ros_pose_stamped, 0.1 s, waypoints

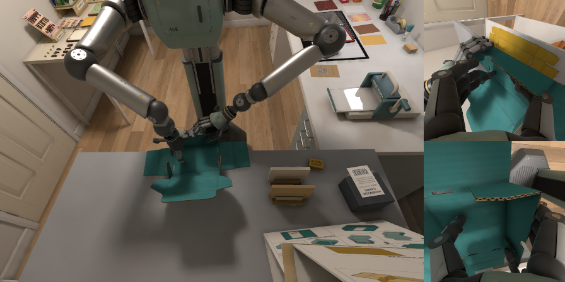R 470 -52 850, -19 7 -98, -98 -11 18, 104, tips 0 -63 144, 23 60 146, 0 59 146, -23 59 146. L 429 37 895, 30 -77 -57, 4 60 -80, 57, tips 0 39 144, 23 -35 146, 0 -35 147, -23 -36 146. Base. Camera 981 195 1666, -56 -12 -82, -5 99 -11
right_pose: {position: {x: 0.4704, y: -0.0519, z: 0.8502}, orientation: {x: 0.739, y: -0.667, z: -0.092, w: 0.037}}
right_gripper: {position: 0.1039}
right_thumb: {thumb_x: 0.0000, thumb_y: -0.0627, thumb_z: 0.1439}
right_index: {index_x: 0.0230, index_y: 0.0598, index_z: 0.1463}
right_middle: {middle_x: 0.0000, middle_y: 0.0589, middle_z: 0.1462}
right_ring: {ring_x: -0.0230, ring_y: 0.0586, ring_z: 0.1464}
left_pose: {position: {x: 0.4292, y: 0.0368, z: 0.8953}, orientation: {x: -0.050, y: 0.884, z: -0.443, w: 0.143}}
left_gripper: {position: 0.0568}
left_thumb: {thumb_x: 0.0000, thumb_y: 0.0393, thumb_z: 0.1444}
left_index: {index_x: 0.0230, index_y: -0.0354, index_z: 0.1463}
left_middle: {middle_x: 0.0000, middle_y: -0.0352, middle_z: 0.1465}
left_ring: {ring_x: -0.0230, ring_y: -0.0356, ring_z: 0.1464}
base: {forward: 0.0000, left: 0.0000, turn_left: 0.000}

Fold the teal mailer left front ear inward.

right_pose: {position: {x: 0.4692, y: -0.0534, z: 0.8396}, orientation: {x: 0.738, y: -0.663, z: -0.112, w: 0.055}}
right_gripper: {position: 0.1078}
right_thumb: {thumb_x: 0.0000, thumb_y: -0.0682, thumb_z: 0.1435}
right_index: {index_x: 0.0230, index_y: 0.0581, index_z: 0.1463}
right_middle: {middle_x: 0.0000, middle_y: 0.0577, middle_z: 0.1466}
right_ring: {ring_x: -0.0230, ring_y: 0.0578, ring_z: 0.1466}
left_pose: {position: {x: 0.4295, y: 0.0382, z: 0.9048}, orientation: {x: -0.053, y: 0.883, z: -0.445, w: 0.139}}
left_gripper: {position: 0.0545}
left_thumb: {thumb_x: 0.0000, thumb_y: 0.0376, thumb_z: 0.1442}
left_index: {index_x: 0.0230, index_y: -0.0356, index_z: 0.1463}
left_middle: {middle_x: 0.0000, middle_y: -0.0342, middle_z: 0.1457}
left_ring: {ring_x: -0.0230, ring_y: -0.0354, ring_z: 0.1467}
base: {forward: 0.0004, left: -0.0007, turn_left: 0.000}
